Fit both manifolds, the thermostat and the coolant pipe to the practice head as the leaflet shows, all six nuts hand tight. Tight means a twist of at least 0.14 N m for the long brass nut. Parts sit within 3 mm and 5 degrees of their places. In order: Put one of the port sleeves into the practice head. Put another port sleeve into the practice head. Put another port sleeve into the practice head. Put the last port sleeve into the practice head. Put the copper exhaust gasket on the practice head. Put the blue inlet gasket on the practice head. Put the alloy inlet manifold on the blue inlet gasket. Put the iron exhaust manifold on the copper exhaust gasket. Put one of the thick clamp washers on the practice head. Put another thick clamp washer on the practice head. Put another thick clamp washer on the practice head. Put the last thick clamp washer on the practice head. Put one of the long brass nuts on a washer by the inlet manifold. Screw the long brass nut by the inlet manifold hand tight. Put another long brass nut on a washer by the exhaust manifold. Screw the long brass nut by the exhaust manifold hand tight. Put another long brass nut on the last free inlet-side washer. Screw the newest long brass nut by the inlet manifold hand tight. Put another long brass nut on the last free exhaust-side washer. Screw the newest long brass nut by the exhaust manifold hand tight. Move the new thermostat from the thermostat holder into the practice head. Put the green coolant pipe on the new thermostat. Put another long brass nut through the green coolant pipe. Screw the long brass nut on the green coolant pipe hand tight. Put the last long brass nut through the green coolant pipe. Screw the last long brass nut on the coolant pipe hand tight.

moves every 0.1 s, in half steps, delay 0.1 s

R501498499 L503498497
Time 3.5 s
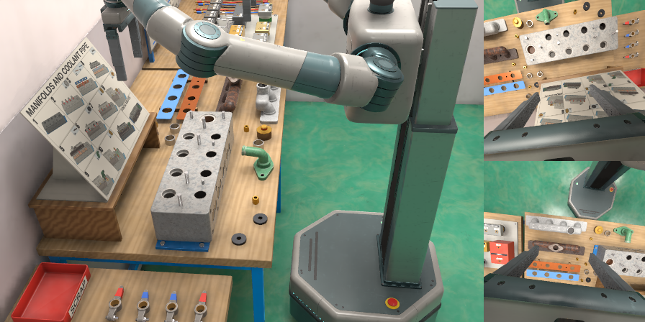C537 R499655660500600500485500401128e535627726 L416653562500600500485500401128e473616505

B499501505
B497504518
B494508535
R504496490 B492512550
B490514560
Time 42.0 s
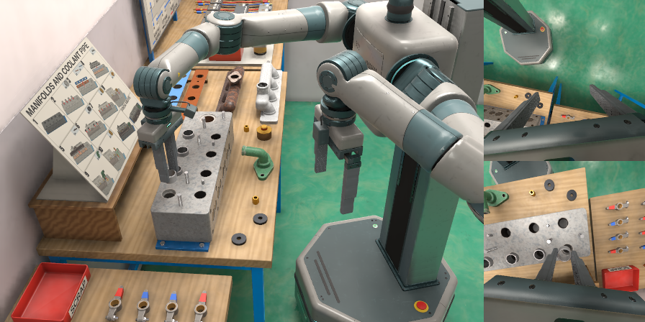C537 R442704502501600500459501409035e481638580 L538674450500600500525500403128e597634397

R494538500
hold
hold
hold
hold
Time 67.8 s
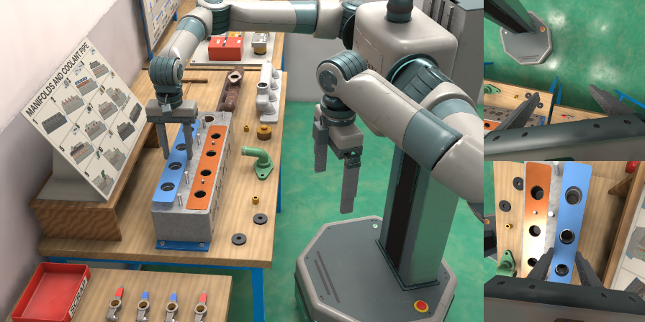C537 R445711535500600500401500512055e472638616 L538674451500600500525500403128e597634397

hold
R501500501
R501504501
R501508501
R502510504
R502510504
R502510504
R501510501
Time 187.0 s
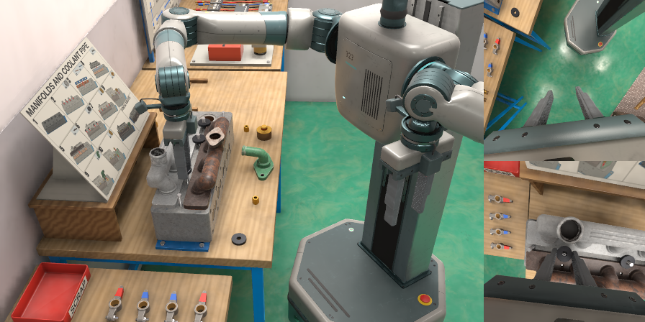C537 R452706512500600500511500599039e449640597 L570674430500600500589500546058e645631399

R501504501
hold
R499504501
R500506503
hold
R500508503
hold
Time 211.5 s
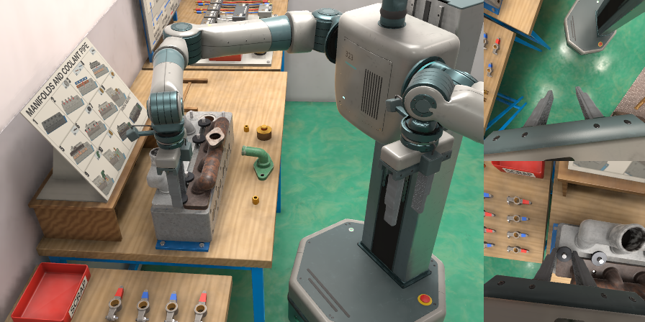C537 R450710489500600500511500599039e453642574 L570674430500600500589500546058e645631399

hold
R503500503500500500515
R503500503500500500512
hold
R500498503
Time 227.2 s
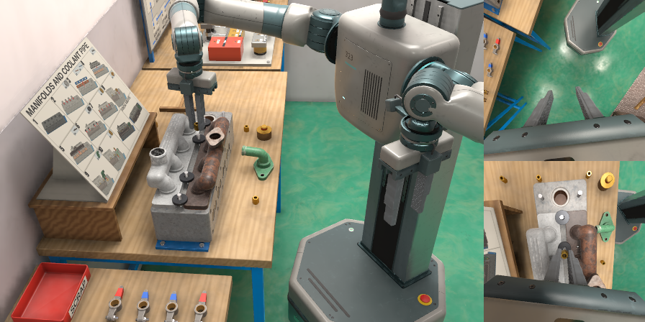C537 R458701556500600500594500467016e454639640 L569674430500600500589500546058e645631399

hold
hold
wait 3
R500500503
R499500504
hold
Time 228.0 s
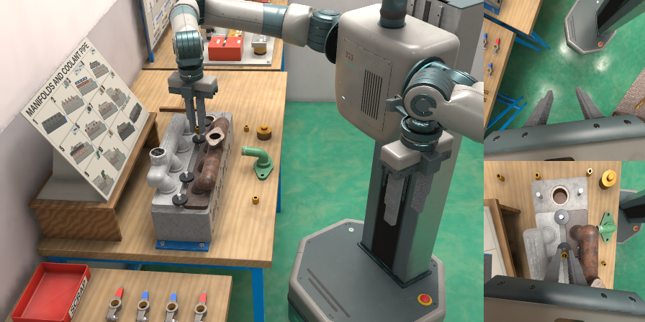C537 R458703556500600500594500467016e454641641 L569674430500600500589500546058e645631399

hold
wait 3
R501502501
R501504501
R501508501
R501510501
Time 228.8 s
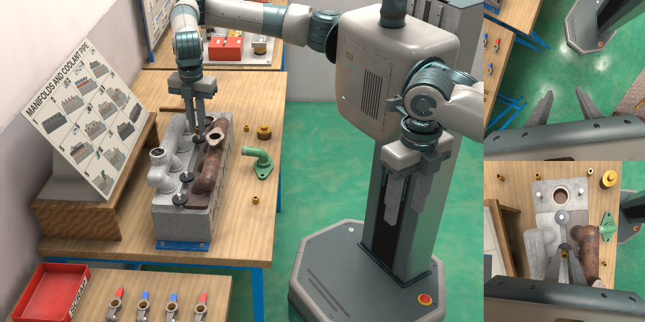C537 R458704556500600500594500467016e454641641 L569674430500600500589500546058e645631399

R501510501
R501510501
R500510503
hold
hold
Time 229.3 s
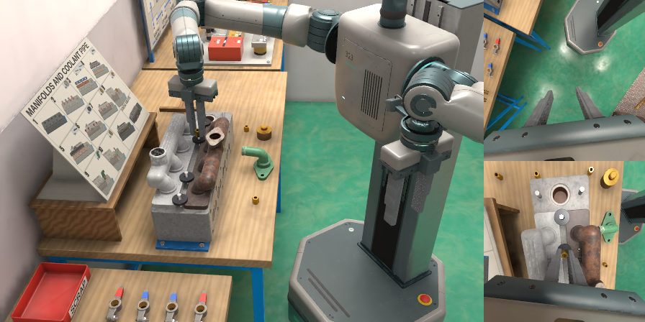C537 R458706556500600500594500467016e454643641 L569674430500600500589500546058e645631399

hold
R500500503500546500500e500492497
R500500503500592500500
R500500503500628500500
R500500503500642500500
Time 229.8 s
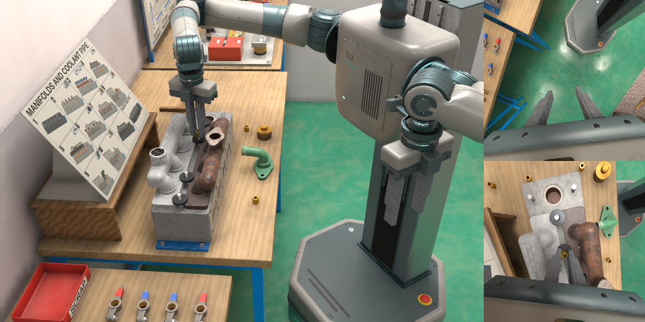C537 R458706556500600500585500448016e454642641 L570674430500600500589500546058e645631399

R501500501500646500500e500492497
R503500503500646500500
R503500503500646500500
R503500503500648500500e500494497
R501500501500648500500
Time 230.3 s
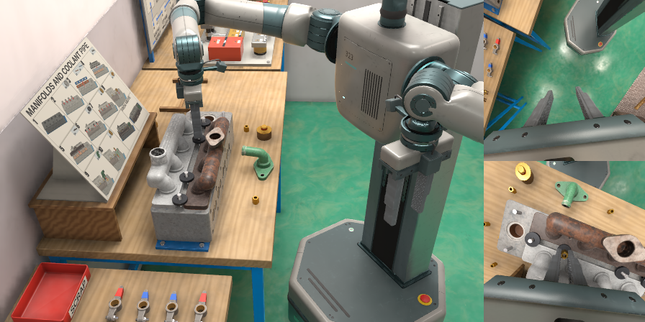C537 R458706556500600500500500400016e455641641 L569674430500600500589500546058e645631399

R501500501500648500500e500492497
R501500501500648500500
R501500501500648500500
R501500501500646500500e501488499
R501500501500646500500
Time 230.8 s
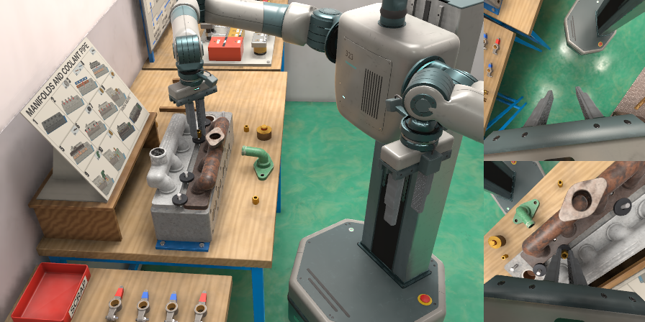C537 R458706556500600500413500450016e455640641 L570674430500600500589500546058e645631399

R501500501501648501500
R501500501500648500500
R501500501500648500500e500492494
R501500501500648500500
R500500500500648500500
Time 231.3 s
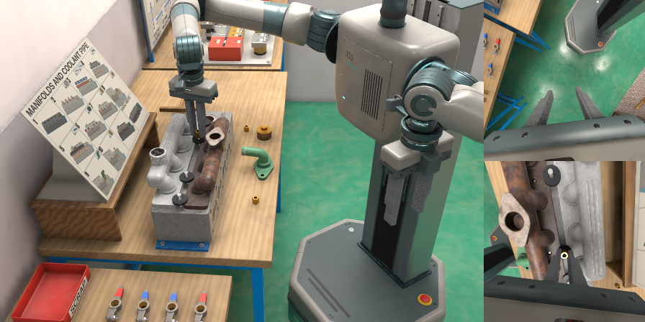C537 R458706556500600500414500550016e455638642 L570674430500600500589500546058e645631399

R499500501500648500500e500494497
R499500501500646500500
R500500503500646500500e501488499
R500500503500648500500
R500500503500648500500
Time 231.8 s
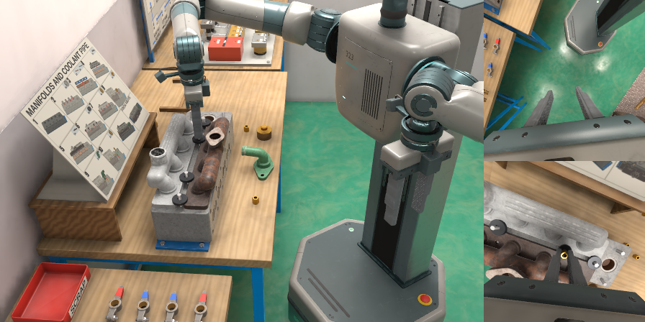C537 R458707556500600500500500600016e455636641 L570674430500600500589500546058e645631399

R500500503500648500500
R500500503500640500500e500492494
R500500503500600500500
R500500503500556500500
hold
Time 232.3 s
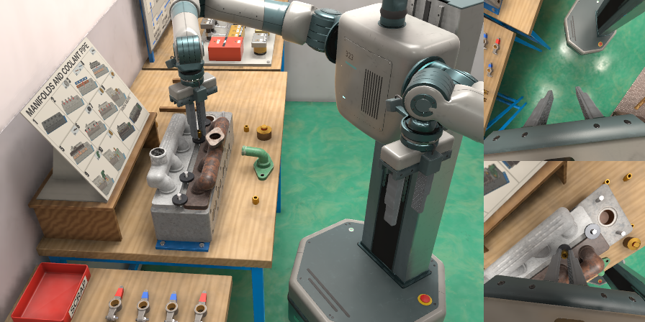C537 R458707556500600500583500555016e455634641 L570674430500600500589500546058e645631399

hold
hold
hold
R500500503500500500515
R500500503500500500512
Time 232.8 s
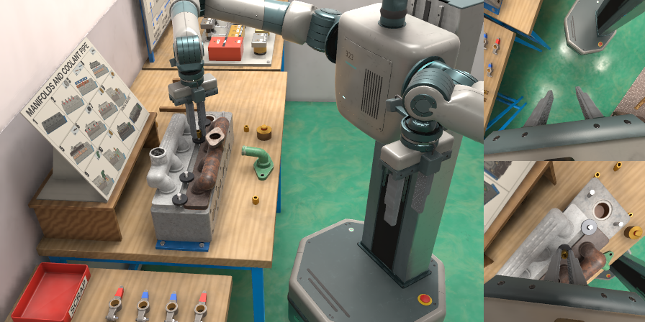C537 R458707556500600500588500547016e455634641 L570674430500600500589500546058e645631399

R500500503
hold
R503498503500474500500
R501498501500428500500
R501498501500386500500e498504496
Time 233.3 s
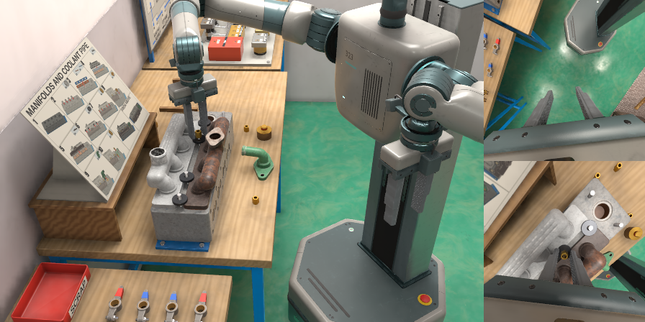C537 R458707556500600500587500549028e455634641 L569674430500600500589500546058e645631399

R501500501500362500500
R501500501500354500500
R501498501500350500500e499506499
R500498503500348500500
R501498501500348500500
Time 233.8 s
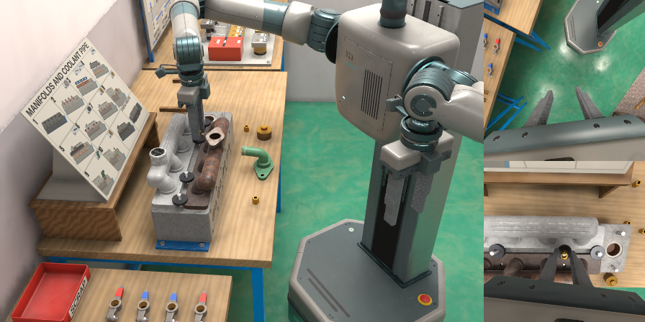C537 R458707556500600500514500599028e455636641 L569674430500600500589500546058e645631399

R501498501500348500500
R501500501500350500500e499506499
R500500503500350500500
R501498501500350500500
R501498501500348500500
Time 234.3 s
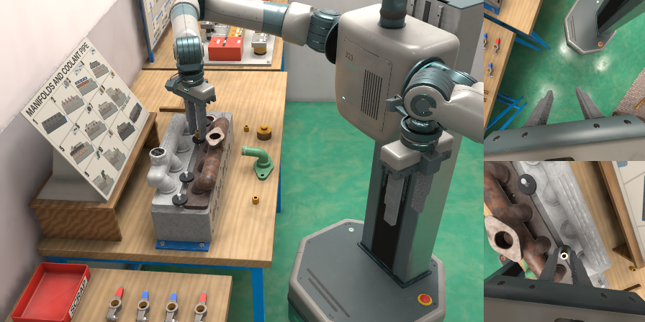C537 R458707556500600500420500559028e455637641 L569674430500600500589500546058e645631399

R501498501499348499500e499510499
R500500503500348500500
R500498503500350500500
R503500503500350500500e499508499
R503500503501348499500
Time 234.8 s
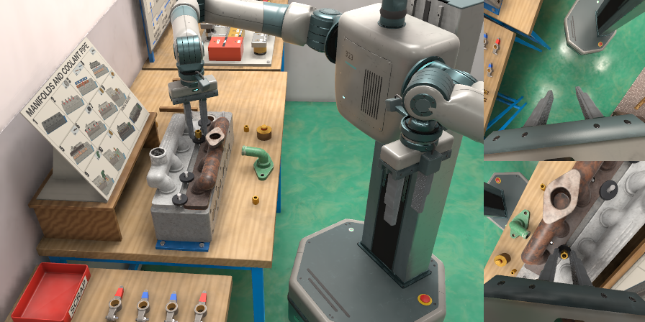C537 R458707556500600500410500457028e455639641 L569674430500600500589500546058e645631399

R501498501500348500500
R501498501500348500500e498508496
R501498501500350500500
R501500501500350500500e500502497
R501500501500350500500
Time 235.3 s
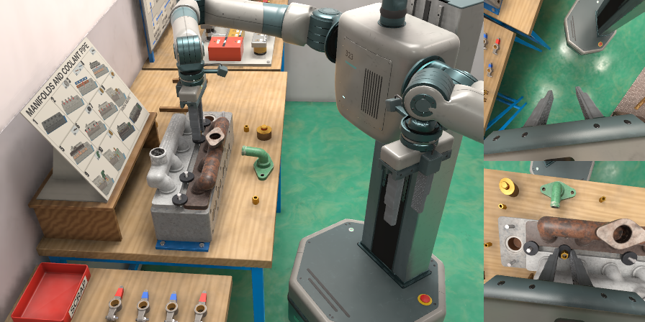C537 R458707556500600500495500400028e455641641 L569674430500600500589500546058e645631399

R500498503500348500500
R500498503500348500500
R500498503501348501500e497508494
R501498501501374501472
R501498501501420501500
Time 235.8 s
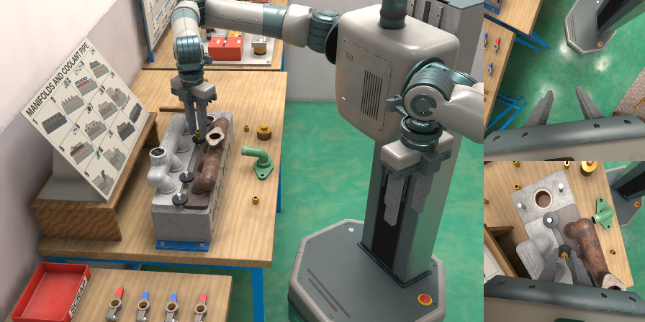C537 R458707556500600500586500448028e455643642 L569674430500600500589500546058e645631399

hold
R501500501500488500500
R501500501500522500500
R501500501500572500500e500494497
R501500501500614500500
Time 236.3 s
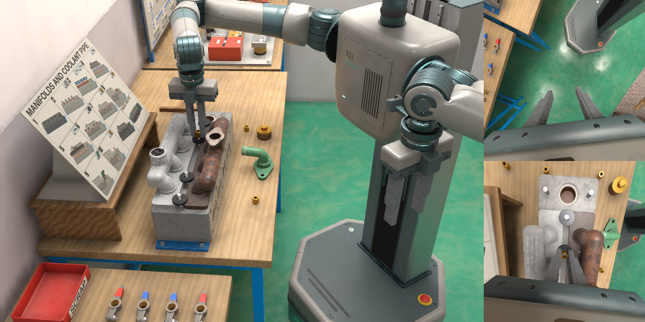C537 R458707556500600500598500478016e454643641 L570674430500600500589500546058e645631399

R501500501500638500500
R500500503500648500500e500494500
R500500503500650500500
R500500503500652500500e501488501
R500500503499652501500
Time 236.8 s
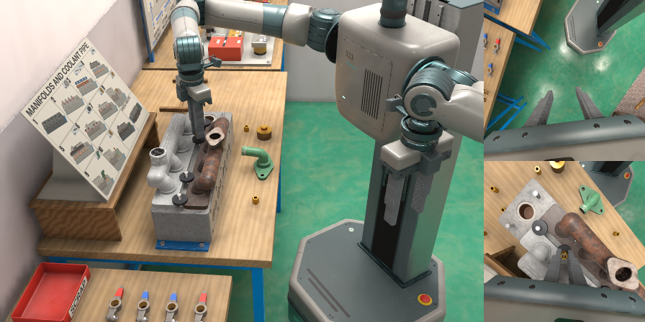C537 R458707556500600500542500409016e455642641 L570674430500600500589500546058e645631399

R500500503499652501500
R500500503500652500500
R500500503500652500500e500490497
R500500503500652500500
R500500503499652501500
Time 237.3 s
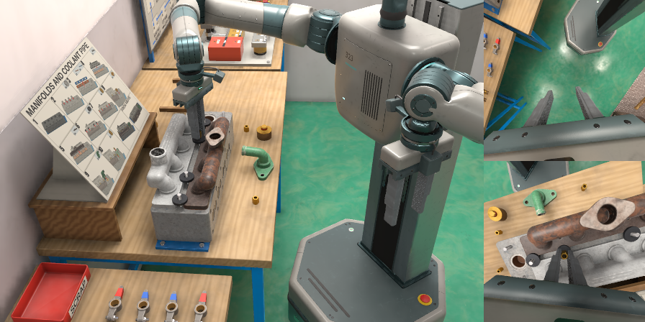C537 R458707556500600500440500420016e455640641 L570674430500600500589500546058e645631399

R500500503501652501500
R500500503501652501500e498494496
R502500504500652500500
R502500504500652500500e501488499
R502500504501652501500
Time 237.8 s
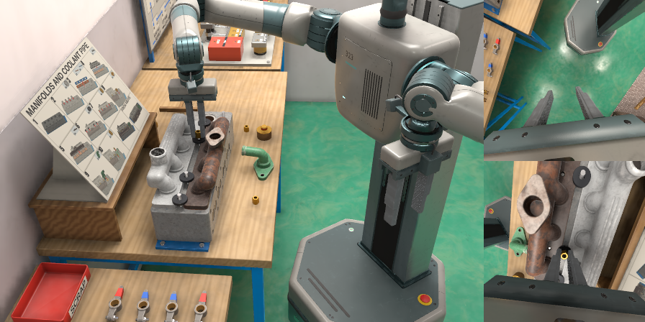C537 R458707556500600500401500516016e455639641 L569674430500600500589500546058e645631399

R502500504501652501500
R502500504501652501500
R502500504500652500500e501488499
R502500504500652500500
R502500504500652500500
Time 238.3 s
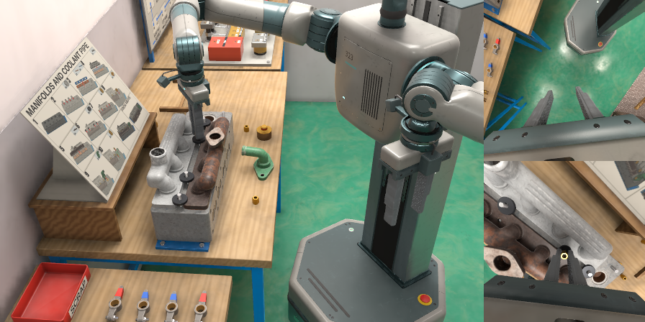C537 R458707556500600500468501595016e455637642 L569674430500600500589500546058e645631399

R502500504500652500500
R503500503500652500500e500490494
R503500503500650500500
R501500501500626500500
R501500501500580500500
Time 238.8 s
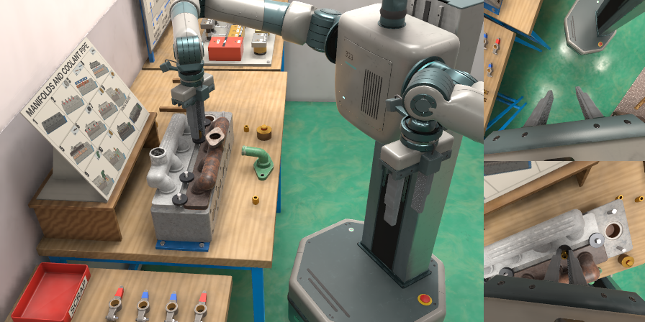C537 R458707556500600500568500573016e455635642 L569674430500600500589500546058e645631399

hold
hold
hold
hold
R501500501500500500514
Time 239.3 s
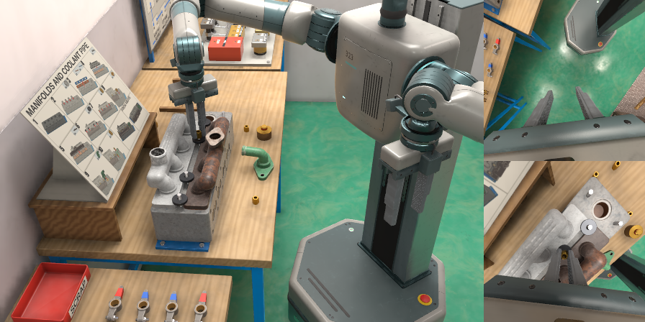C537 R458707556500600500589500545016e455634641 L570674430500600500589500546058e645631399

R501500501500500500512
hold
R501498501500498500500
R501498501500490500500
R501498501500450500500
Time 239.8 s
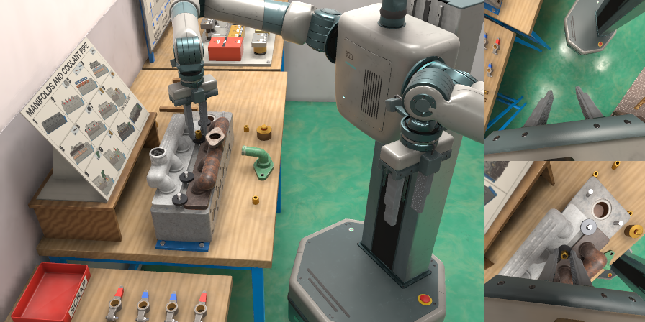C537 R458707556500600500589500545028e455635641 L569674430500600500589500546058e645631399

R501498501500406500500e499504499
R500498503500372500500
R500498503500356500500
R501500501500350500500e499506499
R501500501500348500500
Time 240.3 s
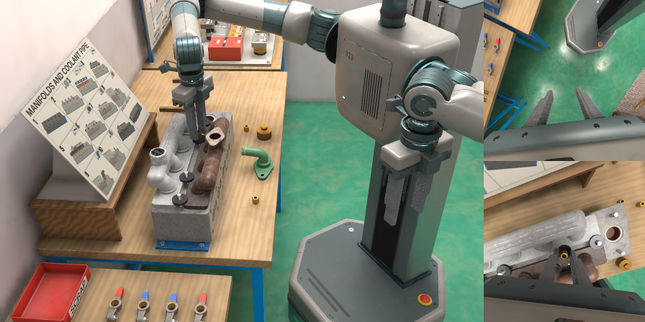C537 R458707556500600500546500589028e455636641 L569674430500600500589500546058e645631399

R501498501500348500500
R501498501500348500500
R501498501500348500500e499506499
R500500503500348500500
R501498501500348500500
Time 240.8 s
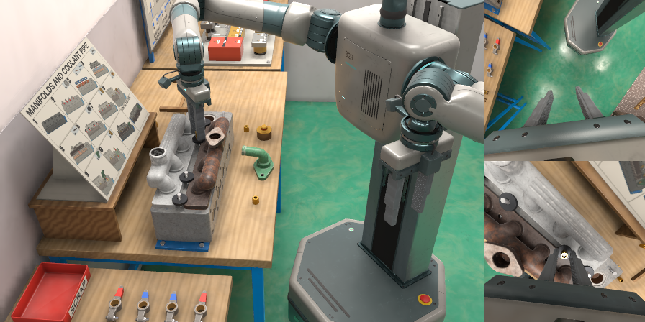C537 R458707556500600500443500582028e455637641 L569674430500600500589500546058e645631399

R501498501500348500500
R501498501500350500500e499508499
R500500503500352500500
R500498503500354500500
R501500501501356499500e499504499
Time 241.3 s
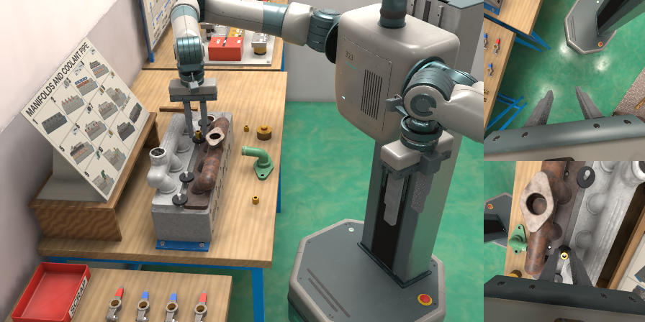C537 R458707556500600500401500490028e455639641 L569674430500600500589500546058e645631399

R501500501501356499500
R501498501501356499500
R501498501500356500500
R501498501500356500500e499504499
R501498501500356500500
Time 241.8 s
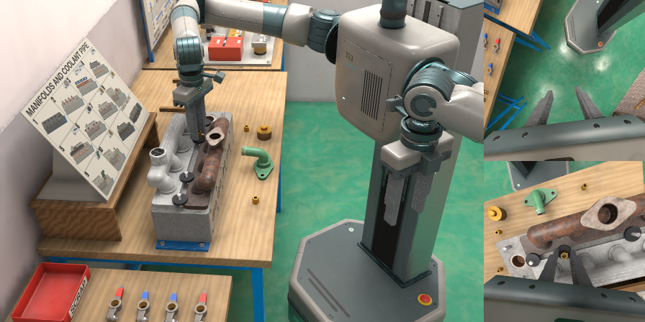C537 R458707556500600500458500409028e455641641 L569674430500600500589500546058e645632399

R501498501500356500500
R501500501500354500500
R500500503500354500500e500504500
R500500503500356500500
R501498501500356500500
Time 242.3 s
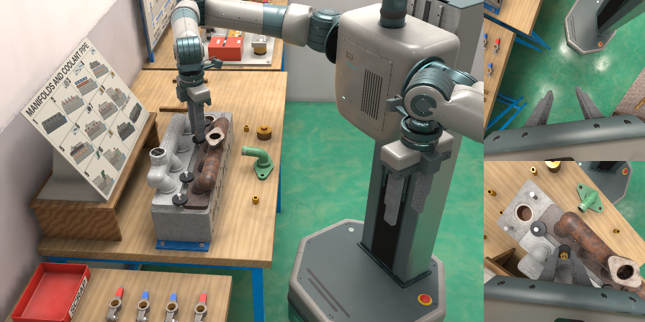C537 R458707556500600500556500417028e455642641 L569674430500600500589500546058e645631399

R503498503500372500472
R501498501500414500500
hold
hold
R500498503500514500500
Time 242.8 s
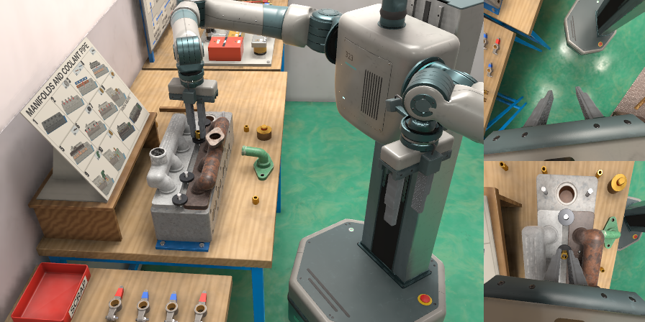C537 R458707556500600500598500480017e455643641 L570674430500600500589500546058e645631399

R500498503500562500500e500492497
R500498503500606500500
R500498503500634500500
R500498503500646500500
R500498503500650500500e500492497
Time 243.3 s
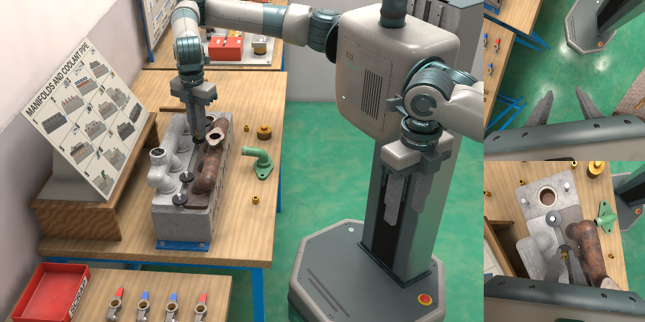C537 R458707556500600500579500438017e455642642 L570674430500600500589500546058e645631399

R500498503500652500500
R500498503500652500500
R500498503500652500500e500492497
R500498503500652500500
R500498503500652500500e500490497
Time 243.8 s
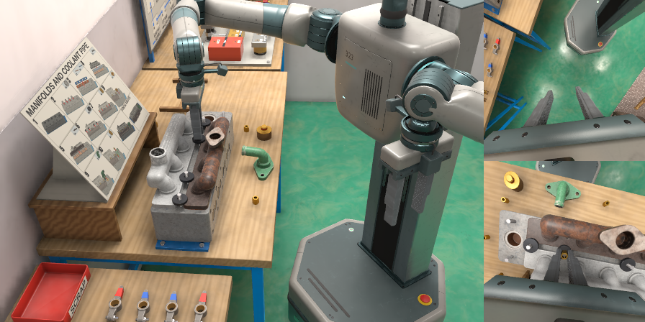C537 R458707556500600500483500401017e455641641 L570674430500600500589500546058e645631399

R500498503500652500500
R500498503500652500500e500492497
R500498503500652500500
R500498503500652500500e501486499
R500498503500652500500
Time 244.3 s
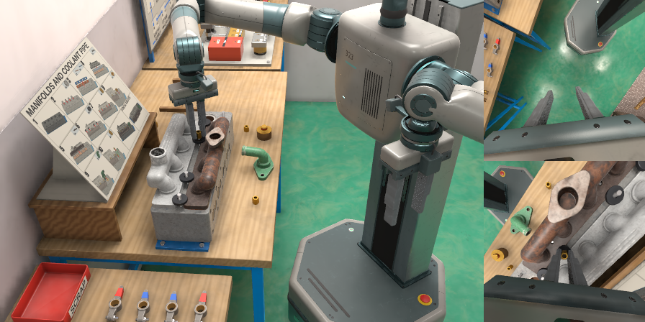C537 R458707556500600500405500468017e455640641 L570674430500600500589500546058e645631399

R500498503500652500500
R500498503500652500500
R500498503500652500500e500492497
R500498503500652500500
R500498503500652500500
